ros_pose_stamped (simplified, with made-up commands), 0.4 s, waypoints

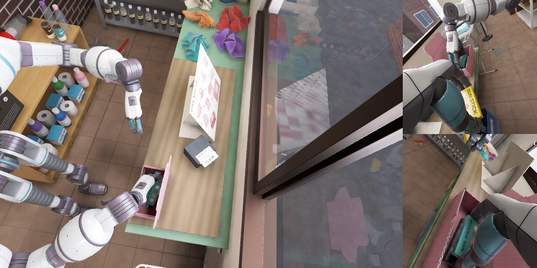R 584 -7 881, 24 -5 -97, 16 99 -1, 99, tips 21 -1 154, 29 118 155, 6 119 154. L 440 290 963, 1 -3 -100, -40 92 -4, 80, tips 21 -9 154, 29 -109 155, 6 -110 154. Base. Camera 730 -200 1949, 3 44 -90, 98 16 11
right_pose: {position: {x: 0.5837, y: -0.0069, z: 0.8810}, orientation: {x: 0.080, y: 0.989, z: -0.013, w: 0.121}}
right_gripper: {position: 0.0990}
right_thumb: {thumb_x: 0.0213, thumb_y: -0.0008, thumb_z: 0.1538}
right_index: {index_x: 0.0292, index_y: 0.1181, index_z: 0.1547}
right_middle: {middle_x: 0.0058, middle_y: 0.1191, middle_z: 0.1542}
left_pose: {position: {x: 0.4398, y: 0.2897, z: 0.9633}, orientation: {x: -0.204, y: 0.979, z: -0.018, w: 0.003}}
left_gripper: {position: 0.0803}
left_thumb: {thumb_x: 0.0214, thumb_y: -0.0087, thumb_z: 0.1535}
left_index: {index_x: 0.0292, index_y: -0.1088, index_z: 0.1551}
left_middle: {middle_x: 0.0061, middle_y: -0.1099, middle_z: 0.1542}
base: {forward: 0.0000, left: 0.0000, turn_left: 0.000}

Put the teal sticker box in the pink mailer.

right_pose: {position: {x: 0.5836, y: -0.0079, z: 0.8675}, orientation: {x: 0.080, y: 0.989, z: -0.013, w: 0.122}}
right_gripper: {position: 0.0845}
right_thumb: {thumb_x: 0.0213, thumb_y: 0.0022, thumb_z: 0.1538}
right_index: {index_x: 0.0292, index_y: 0.1161, index_z: 0.1547}
right_middle: {middle_x: 0.0058, middle_y: 0.1181, middle_z: 0.1542}
left_pose: {position: {x: 0.4399, y: 0.2895, z: 0.9635}, orientation: {x: -0.200, y: 0.980, z: -0.017, w: -0.001}}
left_gripper: {position: 0.0665}
left_thumb: {thumb_x: 0.0225, thumb_y: -0.0225, thumb_z: 0.1534}
left_index: {index_x: 0.0286, index_y: -0.0998, index_z: 0.1545}
left_middle: {middle_x: 0.0063, middle_y: -0.1072, middle_z: 0.1540}
base: {forward: 0.0005, left: 0.0002, turn_left: 0.000}
